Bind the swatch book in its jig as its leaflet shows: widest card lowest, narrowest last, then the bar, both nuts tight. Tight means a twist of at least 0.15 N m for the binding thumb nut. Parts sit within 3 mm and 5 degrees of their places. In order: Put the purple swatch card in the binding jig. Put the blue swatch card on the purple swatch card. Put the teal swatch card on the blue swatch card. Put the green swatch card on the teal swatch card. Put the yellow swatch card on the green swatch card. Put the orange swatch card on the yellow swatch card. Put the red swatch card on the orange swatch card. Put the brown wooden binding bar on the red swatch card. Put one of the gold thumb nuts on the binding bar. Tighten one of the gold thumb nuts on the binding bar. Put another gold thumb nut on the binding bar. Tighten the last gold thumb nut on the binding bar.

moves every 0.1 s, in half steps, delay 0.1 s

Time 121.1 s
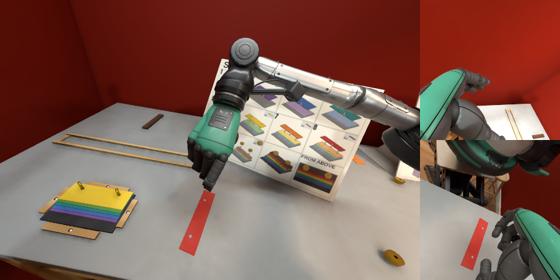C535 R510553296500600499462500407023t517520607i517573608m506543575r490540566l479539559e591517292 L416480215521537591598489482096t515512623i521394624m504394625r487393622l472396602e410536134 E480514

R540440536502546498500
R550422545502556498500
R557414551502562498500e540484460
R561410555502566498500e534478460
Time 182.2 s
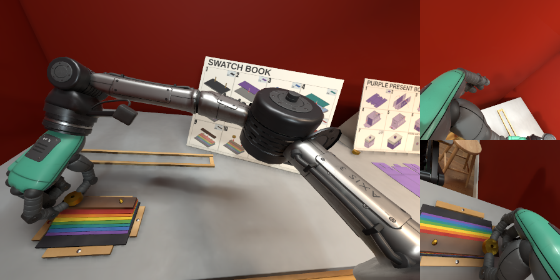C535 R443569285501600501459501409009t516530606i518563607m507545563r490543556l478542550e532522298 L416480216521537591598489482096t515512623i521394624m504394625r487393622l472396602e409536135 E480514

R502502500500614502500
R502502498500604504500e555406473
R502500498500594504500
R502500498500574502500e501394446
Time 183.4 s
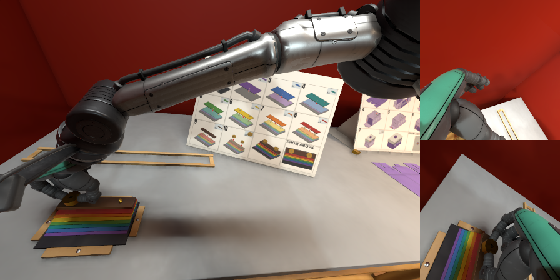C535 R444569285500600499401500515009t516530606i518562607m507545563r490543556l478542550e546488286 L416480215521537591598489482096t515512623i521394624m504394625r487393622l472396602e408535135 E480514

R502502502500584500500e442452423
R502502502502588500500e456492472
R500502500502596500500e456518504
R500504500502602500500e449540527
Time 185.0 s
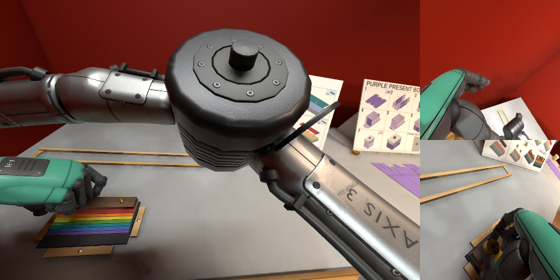C535 R445570285500600500587500550012t515527606i518565608m507545563r490543556l478542550e505511278 L416480216521537591598489482096t515512623i521394624m504394625r487393622l472396602e408536135 E480514

Ri499503500m500499503r500499502l500499501
R502498500500476500500t501500500m500499507r501496504l501498505
R504498500500434498500t502501500m500498507r500499505l500499504e532494528
R504498500500404498500m500500506r500499503l501498504e552496543
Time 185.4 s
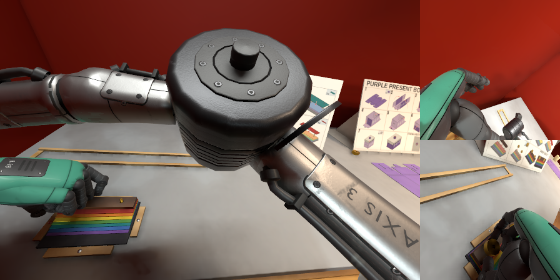C535 R445570285500600500584500555016t515525606i517568608m507544566r490542558l478541552e506511279 L416480216521537591598489482096t515512623i521394624m504394625r487393622l472396602e408536135 E480514

R502498500498394500500t501500500m500500505r500501504l501499504
R502498502498394500500l501499504e572490544
R502498502500394500500r500501503e580508546
R500500502500392500500r500500502
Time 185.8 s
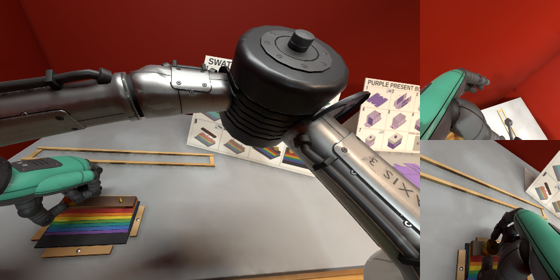C535 R445569285500600500526500597015t517526606i517569608m507543573r490541563l479539558e519509288 L416480215521537591598489482096t515512623i521394624m504394625r487393622l472396602e408535135 E480514

R498500502498392500500m500500501l500500501
R498502502498394500500r500499501e592518533
R498502502498394500500r500499501
R498502502498392500500e581530522
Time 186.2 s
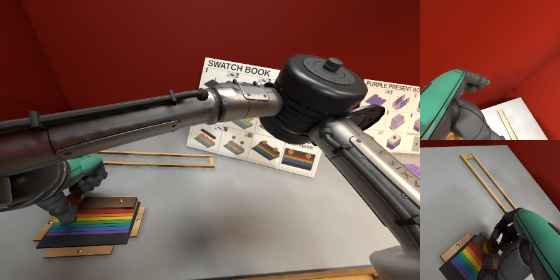C535 R445569286501600500450500586015t517525606i517569608m507543574r490541565l479539559e536513297 L416480216521537591598489482096t515512623i521394624m504394625r487393622l472396602e408536135 E480514

R498502502498392502500
R498500502498396502500
R496500502498400502500
R496500500496402500500
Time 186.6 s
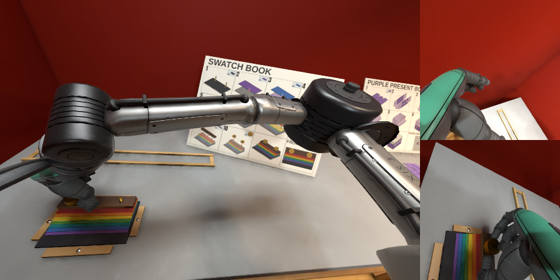C535 R444569286501600501403501526016t517525606i517569608m506543574r490540566l479539559e550520302 L416480215521537591598489482096t515512623i521394624m504394625r487393622l472396602e408535135 E480514

R496502500496400500500
R496502500496398500500
R496502498498394500500e436538495
R496500496498392500500e417514488
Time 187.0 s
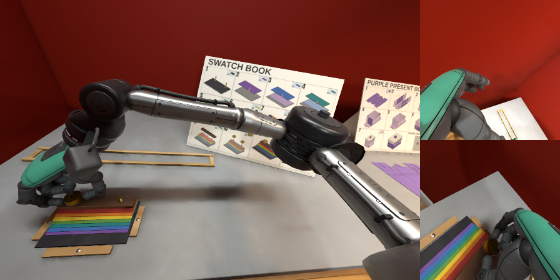C535 R444569286500600501411501455016t517525606i517569608m506543574r490540566l479539559e547532303 L416480215521537591598489482096t515512623i521394624m504394625r487393622l472396602e408535135 E480514

R498498494498392498500
R500500494498392498500e396498471
R500500496500392498500e396468461
R500498496500392500500t501504500i501496500e395454449
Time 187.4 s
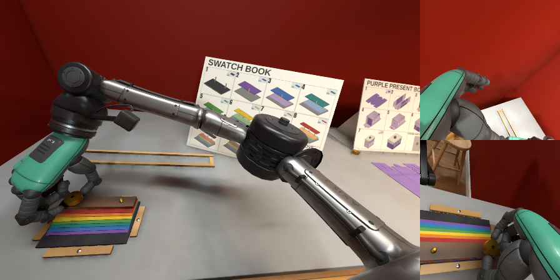C535 R443569285500600500468500405016t517525606i517569608m506543574r490540566l479539559e528534298 L416480216521537591598489482096t515512623i521394624m504394625r487393622l472396602e408536135 E480514

R502496498502392500500t501505500i501495500e397458441
R502496498502406498500i501495500
R502498498502444496500t500498500
Rt500500499i500498498m500500499
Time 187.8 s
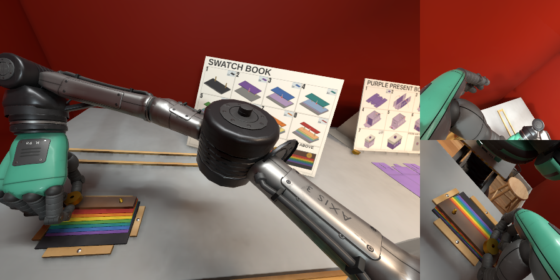C535 R443569285499600499542500409011t518528607i518565608m507543574r490540566l479539559e509527287 L416480215521537591598489482096t515512623i521394624m504394625r487393622l472396602e408535135 E480514

Rt500503498i501496497m500500497r500500498l500501498
Rr500500497l501500497
Rt500502499i500497499m500500497l501500497
Ri500497500m500500497r500500497l501500498
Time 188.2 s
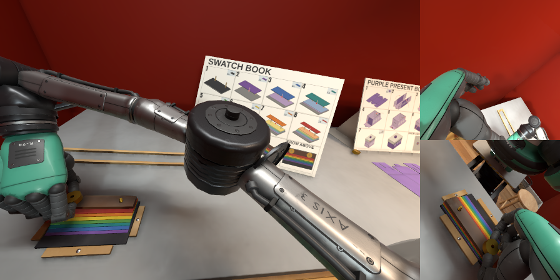C535 R444569284500600500549500413010t517529606i518563607m507543572r490540564l479539558e507527284 L416480215521537591598489482096t515512623i521394624m504394625r487393622l472396602e408535135 E480514

R500498500500520500500m500500497r500500497l500500498e517492511
R498500502500560502500m500500497l500501498
R498500504500594502500t500502500r500501498
R498502504500608502500t500502499i500496498m500501498l500501499e605498557
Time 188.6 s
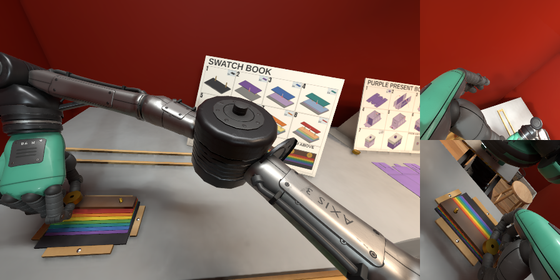C535 R444569285500600500532500405010t517529606i518563608m507543568r490540561l479539555e511526288 L416480215521537591598489482096t515512623i521394624m504394625r487393622l472396602e408535135 E480514

R500502504500610500500t500503499m500501498r499501498l500501498
R500500504500610502500i501495498m500500497e610482536
R500502504498608502500t500504498m500500497r500501498l500501498
R502500504498608502500i501494498r500501498e595456511
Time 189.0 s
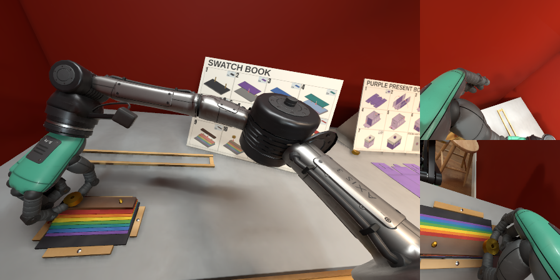C535 R443570285501600501456502410009t518529606i518563607m507544566r490541559l478541553e532525299 L416480216521537591598489482096t515512623i521394624m504394625r487393622l472396602e408536135 E480514

R502500504500606502500m500501498 Le508498496
R502498504500600504500t500504498r500501498l500500499
R502498502500594504500e530398464
R502498502500590502500
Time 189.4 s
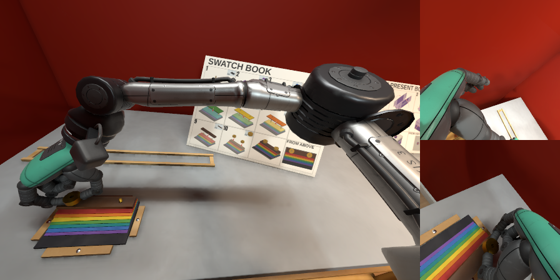C535 R443569286501600501406501465009t518530606i518563607m507545563r490542557l478542552e548511299 L416480215521537591598489482096t515512623i521394624m504394625r487393622l472396602e409535135 E480514

R502496500500586500500
R502496500500584500500
R502496500500584500500e454422428
R502498500500586500500e460466460
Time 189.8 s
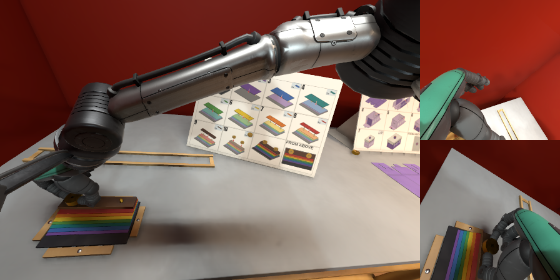C535 R444570286501600500404501527009t518530606i518563607m507545563r490543556l478541551e546488286 L416480216521537591598489482096t515512623i521394624m504394625r487393622l472396602e409536135 E480514

R502500500500594502500t500503498e458506496
R500498498500602502500t500504498e449534519
R500498496500608500500e435554527
R500500496500608498500e421576530
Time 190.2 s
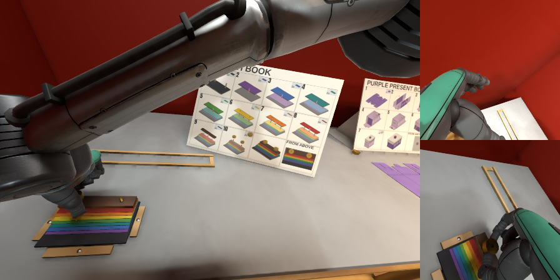C535 R445570286499600500441500581009t518530606i518563608m507545563r490543556l478541551e537487282 L416480216521537591598489482096t515512623i521394624m504394625r487393622l472396602e409536135 E480514

R500500496500608498500e419590528
R502500494500610500500e417604522
R502500494500610498500e418592504
R502500494498610498500t500503499i501495498
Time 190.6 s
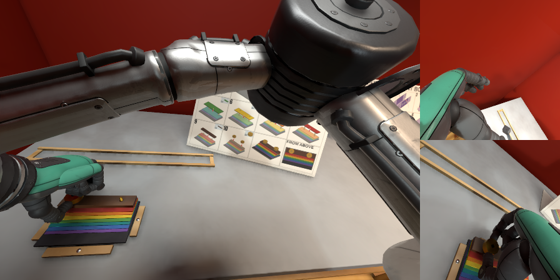C535 R445569285499600500515500599009t517530606i518563608m507545563r490543556l478541551e521504287 L416480215521537591598489482096t515512623i521394624m504394625r487393622l472396602e409535135 E480514

R500500494498608498500t500501499i500498499e430528464
R500500494498600498500t500499500i500501500e442498455
R502498498500530498500t500499500
R502498500498448498500t500498500i500502500e527492521
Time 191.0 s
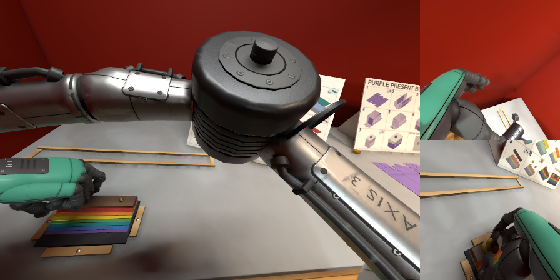C535 R445569284500600500579500561010t517529606i518564608m507545563r490543556l478541551e507511280 L416480215521537591598489482096t515512623i521394624m504394625r487393622l472396602e409535135 E480514

R504498502498402500500t500497500i500502500
R502500504498394500500t500497500i500503500
R500498502498392500500t500497500e575502548
R500500502498392500500
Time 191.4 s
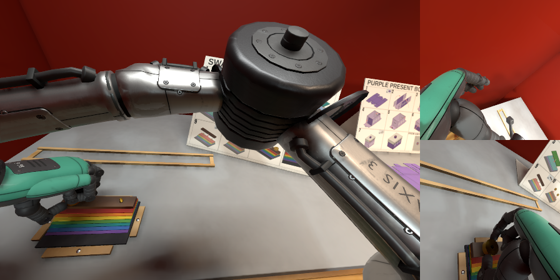C535 R445569285500600500537500593015t517526607i518567608m507545563r490543556l478541551e516508286 L416480215521537591598489482096t515512623i521394624m504394625r487393622l472396602e408536135 E480514

R500502504500394500500t500500499m500499503r500499502l500499501
R500498504500394500500t500501500m500499506r500499503l500499503
R498500500498392500500r500500505l501497504
R498500500498392500500m500500506r500500505l501499505e592530527
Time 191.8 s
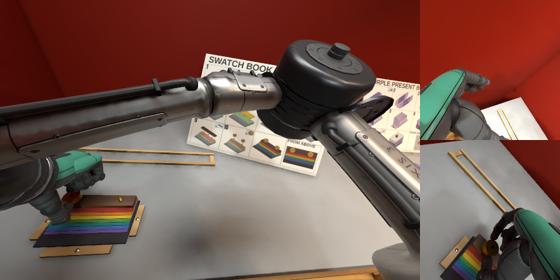C536 R445568285501600500460500592016t517525606i518568608m507544566r490542557l478541552e534510295 L416479215521537591598489482096t515512623i521394624m504394625r487393622l472396602e409535134 E480514

R498502502498394500500m500500506r500499503
R498500502498394502500r500500502l500500503
R496502500496396502500r500500502
R494500502496400502500l500500502e517550509
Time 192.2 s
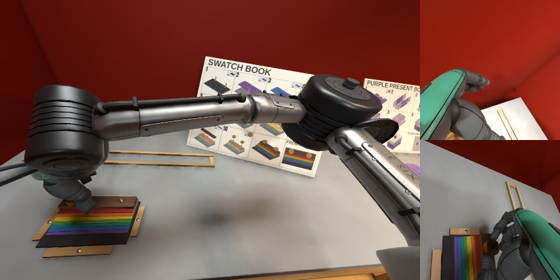C535 R444569286501600501407501537015t517526607i518568608m507544573r490541562l479539557e549519301 L416480216521537591598489482096t515512623i521394624m504394625r487393622l472396602e408536135 E480514

R494500500496402500500r500500502
R496500500498400500500m500500501
R498502498498396500500r500499501
R498500498496394500500r500499501e430530494
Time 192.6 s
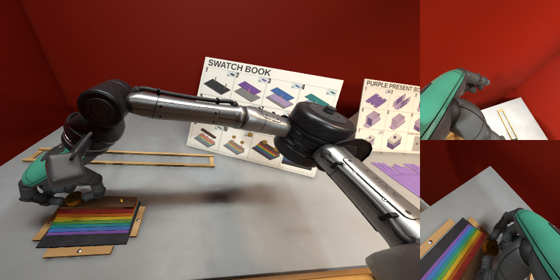C535 R443569286501600501406501466016t517525607i518568608m507544574r490542564l478539559e548530303 L416480216521537591598489482096t515512623i521394624m504394625r487393622l472396602e408536135 E480514

R496500494496392498500
R496498494498392498500r500499501
R500500494498392498500e394488467
R502498494498392498500t500501500i500499500e396456457
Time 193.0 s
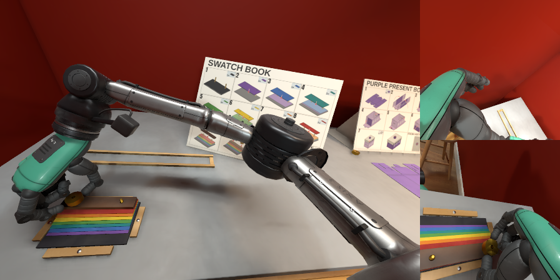C535 R443569286500600501457501410016t517525607i518568608m507544574r490540565l478539559e531535299 L416480216521537591598489482096t515512623i521394624m504394625r487393622l472396602e408536135 E480514

R502496496500392498500t500505500i500495500e395448445
R502496496502392498500e398462435
R502496496500420498500t500503500i500494500
R500496496500462498500t499499499i500498499
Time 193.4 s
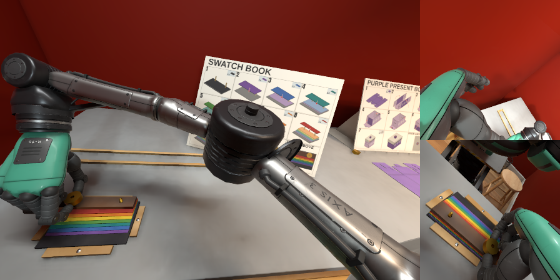C535 R443569285499600500534500406011t518528607i517565608m507544574r490540566l478539559e511527288 L416480215521537591598489482096t515512623i521394624m504394625r487393622l472396602e409536135 E480514

Rt500501498i501496497m500500499r500500499
Rt500504497i501495496m500500497r500500497l501500497
Rt500502499i500498499
Rt500502500i500498500m500500497r500500497
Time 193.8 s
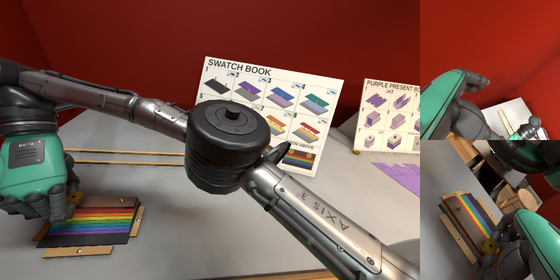C535 R443569284500600500549500413010t517528606i518563607m507544573r490540565l479539558e507526284 L416480216521537591598489482096t515512623i521394624m504394625r487393622l472396602e408536135 E480514

Rm500500497r500500497l500500498
R500500502500526500500m500500497l500501498
R500500502500568500500m500500497r499501498e558498543
R500502504500598500500t501502499i501497499l500501499
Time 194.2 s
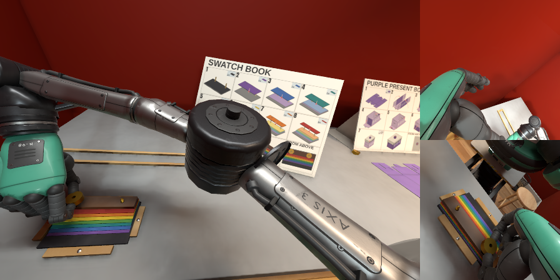C535 R443569285500600500543500410009t517529606i518563608m507544569r491540561l479540555e508527286 L416480216521537591598489482096t515512623i521394624m504394625r487393622l472396602e409536135 E480514

R502502504500608500500i501497499m500500498r500501499l500501499e609496556
R502500502500610502500t501503498i500496498m500500497r500501498l500501498
R502500502500610502500i500495498e614484536
R504500502498610504500t502504498m500500497r500501498l500500498e607468522
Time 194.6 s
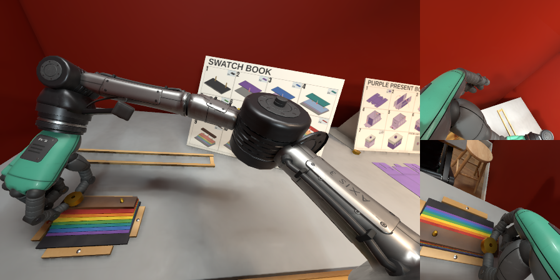C535 R443569285501600501471501404009t517530606i518563608m507544566r490541560l478541554e528525297 L416480215521537591598489482096t515512623i521394624m504394625r487393622l472396602e408536135 E480514

R504500502498608504500i501495498m500501498r500501498
R504498500500604504500l500500499e578428492
R504498498500600502500m500501499r500501498
R502498498500594502500
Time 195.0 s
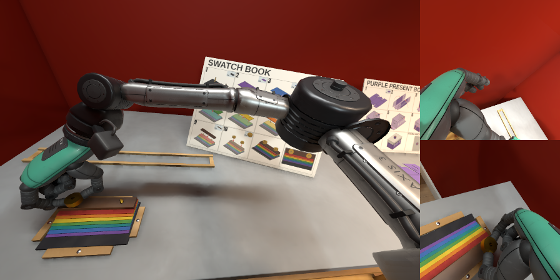C535 R443569286501600500412501452008t518530606i518563607m507545563r490542557l478541552e546515300 L416480216521537591598489482096t515512623i521394624m504394625r487393622l472396602e408536135 E480514

R502496496500588502500e497382442
R500496496500584502500
R500496496502584502500
R502496496502584500500e454426430
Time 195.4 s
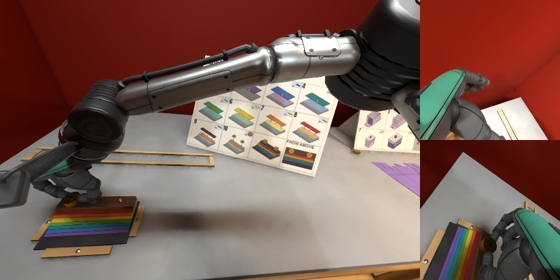C535 R444569286501600499401501515008t518530606i518563607m507545563r490543556l478541551e548492289 L416480215521537591598489482096t515512623i521394624m504394625r487393622l472396602e408535135 E480514

R502498496502586500500e460476470
R500500498502596500500e456512502
R498498498502604500500e443534517
R498500496502608500500e429558528
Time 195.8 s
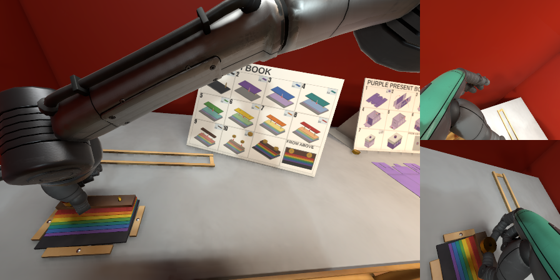C535 R445569286500600499429501571008t518531606i518563608m507545563r490543556l478541551e539485281 L416480215521537591598489482096t515512623i521394624m504394625r487393622l472396602e408535135 E480514

R498500496502610500500e423576530
R498500496502610500500e417592526
R498502496502608498500e415604518
R498502498500608498500e418586498
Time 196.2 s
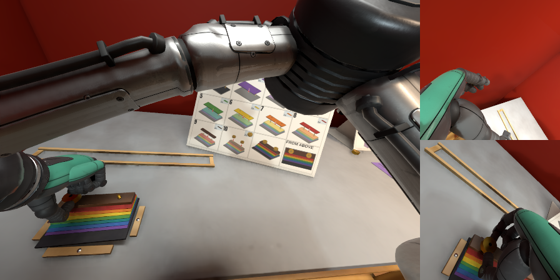C535 R445569285499600499500501600008t518531606i518563608m507545563r490543556l478541551e525500287 L416480216521537591598489482096t515512623i521394624m504394625r487393622l472396602e408536135 E480514

R498502496500610498500t501502499i501496498
R498502496502610498500t500501500i500499500e430518458
R498500498502588498500t500499500i500500499e448492455 Le506498496
R498498500502514500500t500498501i500501500
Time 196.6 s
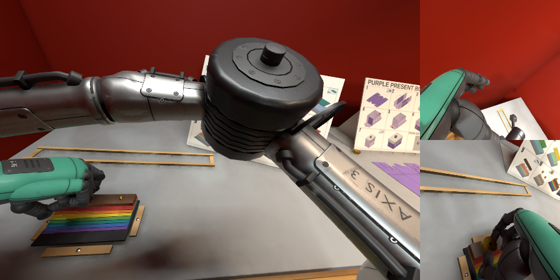C535 R445569284500600499571501571008t518531605i518564608m507545563r490543556l478541551e510511282 L416479215521537591598489482096t515512623i521394624m504394625r487393622l472396602e408535135 E480514

R502498502500438500500t500497500i500501499e533496526
R502498504498400500500t500496500i500501499
R500498506498392500500t500496501i500503500
R500496504500392500500t500496500i500503500e576500544 Le500500498
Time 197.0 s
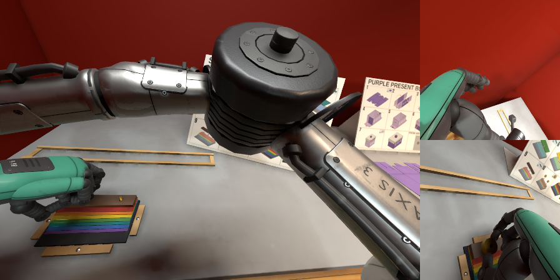C536 R445568284500600499551501586013t517528606i518566607m507545563r490543556l478541551e514509284 L416479215521537591598489482096t515512623i521394624m504394625r487393622l472396602e409535134 E480514

R500500502500392500500i500502500
R500502502500392500500t500500499m500500501r500500501l500500501
R500502502500394500500t500501500m500499505r500500503
R498500502498394500500m500498507r500499503l501498505e590522529
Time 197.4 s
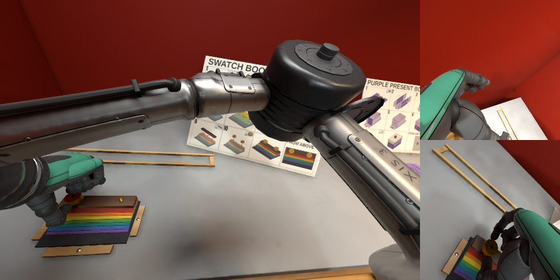C535 R445569286500600500475500597018t517524606i518568607m507545563r490543556l478541551e530510294 L416480215521537591598489482096t515512623i521394624m504394625r487393622l472396602e409535135 E480514

R496500502498392500500m500498508r500498506l500499503
R496500500498392502500m500500506r500499504l501497504
R498504502498394502500r500500504l501498503e557544515
R496502502498398502500m500500502r500500502l501499503
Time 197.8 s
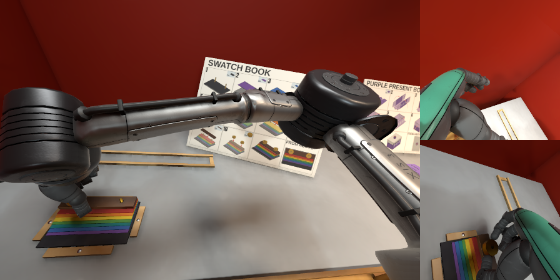C535 R444569286501600501414501551015t518525606i518568607m507543572r490541562l478540556e547517301 L416480216521537591598489482096t515512623i521394624m504394625r487393622l472396602e409536135 E480514

R496500502496402500500r500500502
R496500500496400500500r500500502
R496500500496398500500l500501501
R496502498498396500500r500499501e444548499
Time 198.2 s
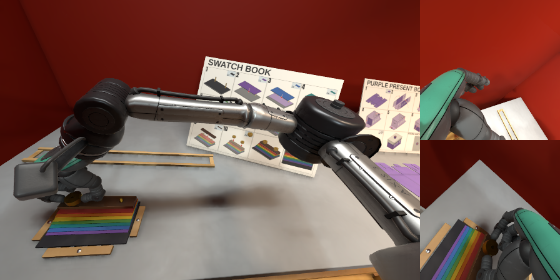C535 R444569286501600501402501480015t517525606i518568607m507543574r490541565l479538558e550527303 L416480216521537591598489482096t515512623i521394624m504394625r487393622l472396602e409536135 E480514

R496500496498394500500e425524492
R498500494498392500500
R498498494498392500500
R500500496500392498500e394480465
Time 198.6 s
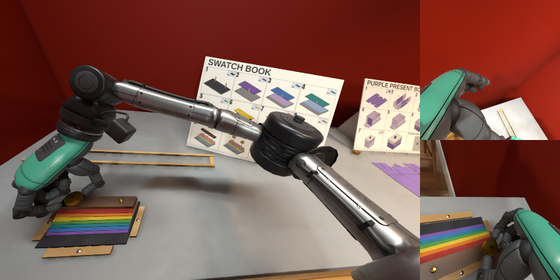C535 R443569286500600500444500417015t517525606i518568607m507543574r490540566l479539559e536534301 L416480216521537591598489482096t515512623i521394624m504394625r487393622l472396602e409536135 E480514

R500500496500392498500t500501500i500499500e395452453
R502498496502392498500t499500500i500495500e397448443
R502496496502394498500e402462433
R502496498502428498500i501495500
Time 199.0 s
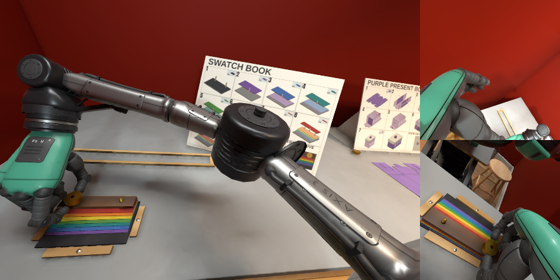C535 R443569284499600500519500402014t517526606i517567607m507543574r490540566l479539559e515528291 L416480215521537591598489482096t515512623i521394624m504394625r487393622l472396602e409535134 E480514

R502496500502470498500i500495500
R502500502502494498500i500496500
Ri499500500
Rt500503500i500498499
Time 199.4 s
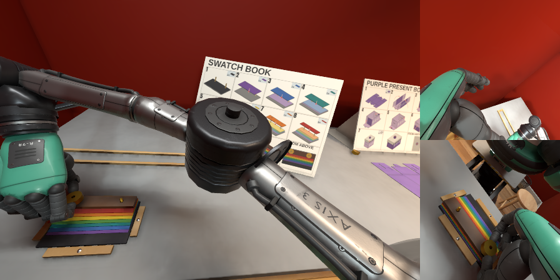C535 R443569284500600500549500413012t517525606i518562608m507543574r490540566l479539559e507526284 L416480216521537591598489482096t515512623i521394624m504394625r487393622l472396602e409536135 E480514

R500500502500502500500t501505499i501496498m500500497r500500498l500500498
R500500502500534500500t501506498i501494497r500500497
R500502502502576500500m500500497l501500497e569502549
R500502504500602502500t500505498i501493497m500500497r500500497
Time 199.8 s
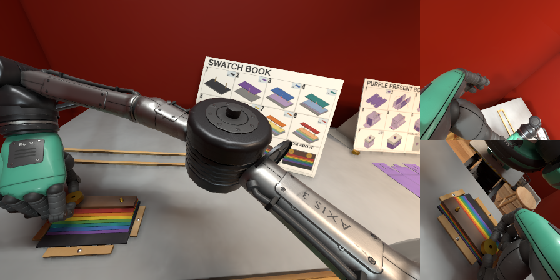C535 R443569285500600500541500409010t517528606i518562608m507543571r490540564l479539558e509526286 L416480216521537591598489482096t515512623i521394624m504394625r487393622l472396602e409536135 E480514

R500504504500608502500m500500497r500500497l501501498e611494554
R500504504498610502500m500500497l500500498
R502502502498610502500m500500497r500500497l500500498e610478532
R502502502498610502500
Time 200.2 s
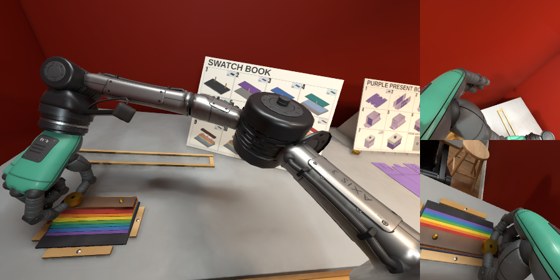C535 R443569286500600501468501405009t517529606i518562607m507543568r491540561l479540555e529525298 L416480216521537591598489482096t515512623i521394624m504394625r487393622l472396602e409536135 E480514

R502502502500608502500t501504498i501493498m500500497r499501497l500501498e588444503
R502502502500606502500
R504500500500602502500e545404472
R504500500500594502500m500501498r500501499l500501498
